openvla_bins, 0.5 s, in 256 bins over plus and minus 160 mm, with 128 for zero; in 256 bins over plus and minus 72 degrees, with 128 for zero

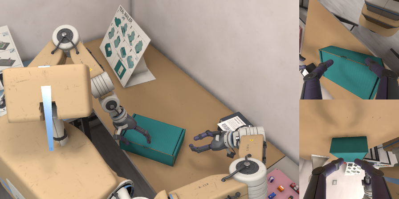R 178 169 1141, -70 16 70, -51 58 -64, 26, tips 0 -21 146, 0 21 147. L -49 169 1153, 40 70 60, -89 14 43, 82, tips 0 50 146, 0 -49 147. Base. Camera 1019, 3 -73 -68

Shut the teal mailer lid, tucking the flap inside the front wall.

128 128 128 128 128 128 53 128 128 128 128 128 128 133 126 147 128 127 128 166 128 128 128 128 128 128 128 128 128
